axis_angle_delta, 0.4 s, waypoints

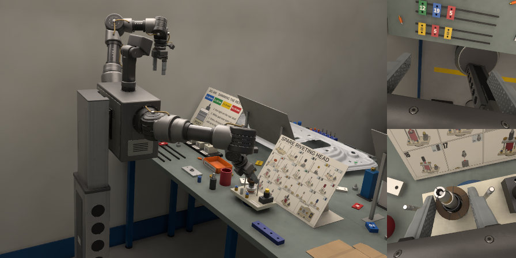R 542 -339 108, 64 4 -76, 7 -100 0, 46. L 389 419 462, 0 0 -100, 0 -100 0, 110. Base. Camera -649 -1840 961, 47 82 -32, 88 -47 7

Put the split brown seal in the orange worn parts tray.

right position: 0.0 0.3 8.0; rotation: -0.91 0.40 0.01 0.2; gripper: 4.6
left position: 0.0 0.0 0.0
base: 0.0 0.0 0.0
